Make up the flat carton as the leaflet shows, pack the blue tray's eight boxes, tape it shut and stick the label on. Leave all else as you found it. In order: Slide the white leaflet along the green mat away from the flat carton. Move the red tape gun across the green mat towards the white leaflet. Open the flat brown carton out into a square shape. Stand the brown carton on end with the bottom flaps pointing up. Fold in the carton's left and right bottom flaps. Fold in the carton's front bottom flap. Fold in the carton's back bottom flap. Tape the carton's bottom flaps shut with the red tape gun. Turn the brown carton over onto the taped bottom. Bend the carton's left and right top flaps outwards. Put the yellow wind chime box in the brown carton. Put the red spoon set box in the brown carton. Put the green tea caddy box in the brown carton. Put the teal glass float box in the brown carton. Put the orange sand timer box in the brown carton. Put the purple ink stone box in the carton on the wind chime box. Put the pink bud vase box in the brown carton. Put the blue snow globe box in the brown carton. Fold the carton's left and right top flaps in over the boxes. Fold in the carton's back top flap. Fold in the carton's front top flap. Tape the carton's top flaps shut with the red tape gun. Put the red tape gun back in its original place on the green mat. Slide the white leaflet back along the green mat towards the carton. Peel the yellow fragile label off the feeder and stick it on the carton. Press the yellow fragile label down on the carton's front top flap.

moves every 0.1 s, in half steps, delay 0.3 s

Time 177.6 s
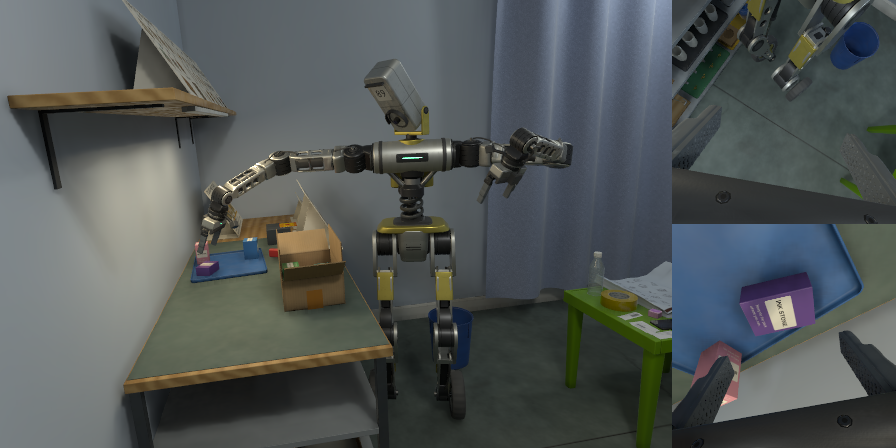C513 R369615654460591509479500402098e440543698 L622574606476587544587500549110e686544631

R498558499
R500548500
R500538500
R500530500
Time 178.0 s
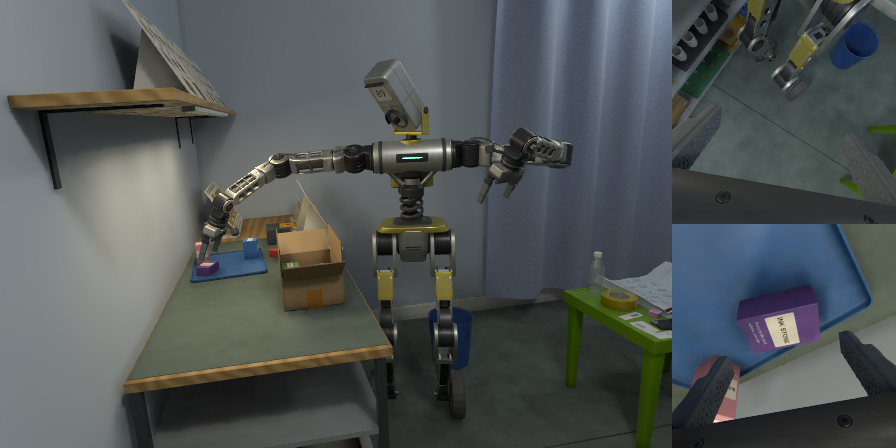C513 R369625654460591509478500402098e440547693 L622574606476587544587500549110e686544631

R500526500
R500518500
hold
R500500500
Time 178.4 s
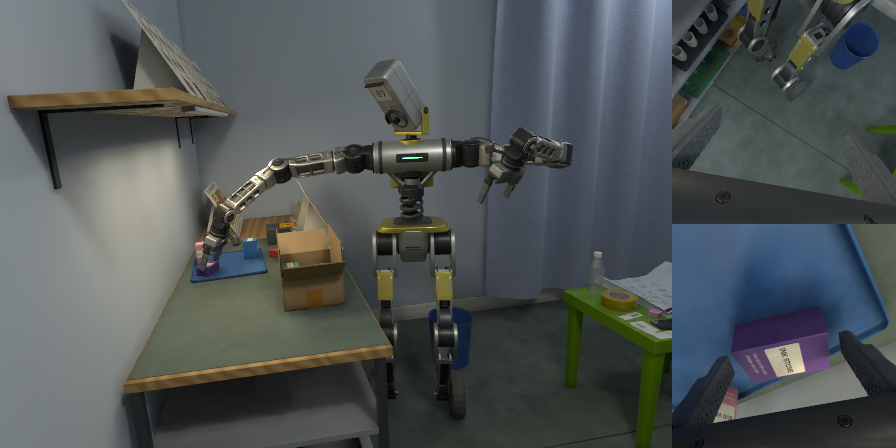C513 R369633654460591509478500402098e440551690 L622574606476587544587500549110e686544631

R501500498500500500478
hold
R500500500
hold
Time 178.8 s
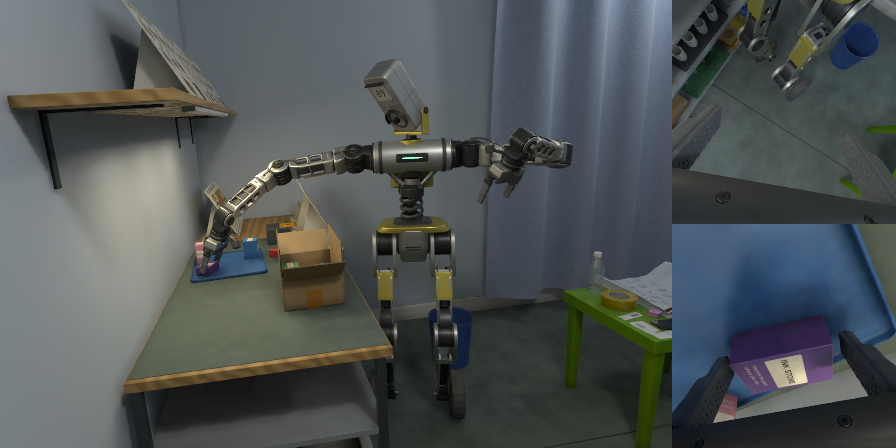C513 R369635654460591509478500402095e440551690 L622574606476587544587500549110e686544631

R500492500
R500452500500500500495
R500408500
R503384500
R510390493
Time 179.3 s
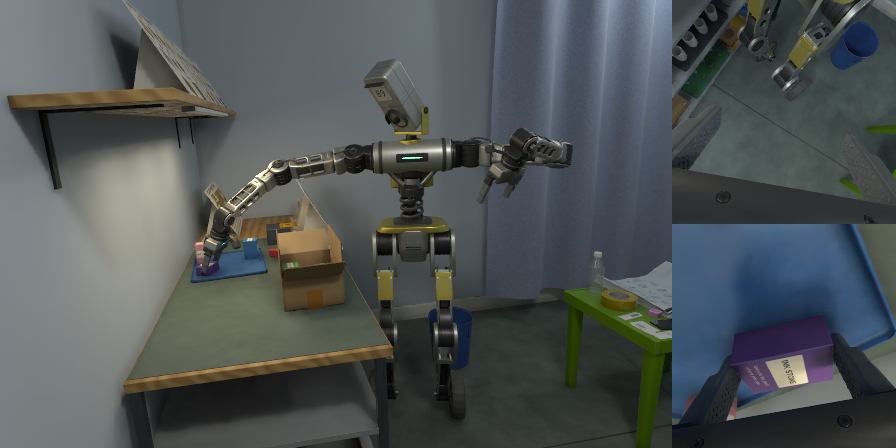C513 R369634654460591509479500402079e440549692 L622574606476587544587500549110e686544631

R532412476500496500500
R558436458500492500500e503484530
R577450445500490500500e504492522
R585456438500490500500e500496510
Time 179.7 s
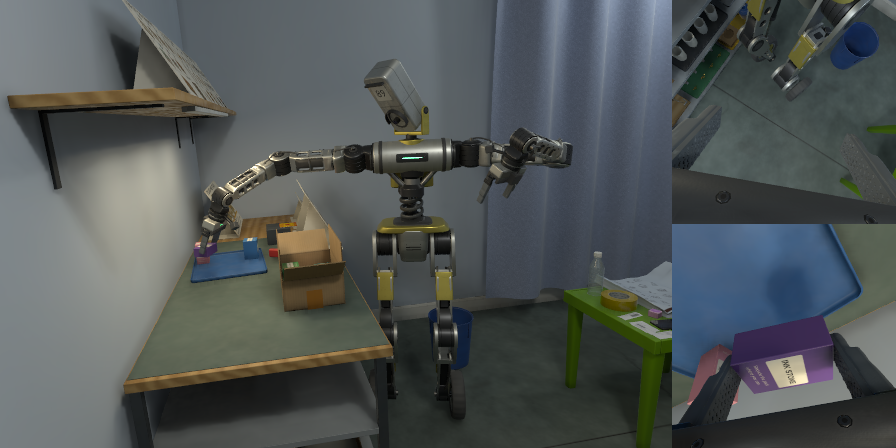C513 R371611653460591509479500402079e441541700 L622574606476587544587500549110e686544631

R586458436498490499500
R587460435498490499500
R589460436500490500500
R589460436500490500500
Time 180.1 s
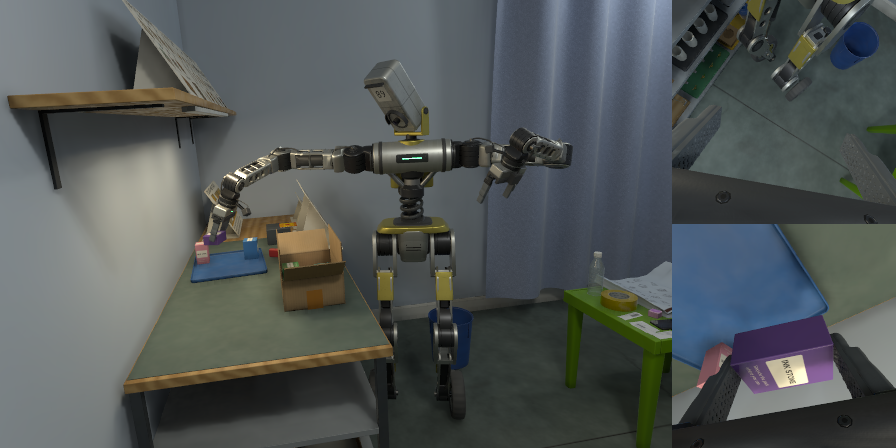C513 R387600642459591506486500401079e441540703 L622574606476587544587500549110e686544631

R586460436500490500500
R587460435501490498500
R587462435501488498500
R589464436500488500500
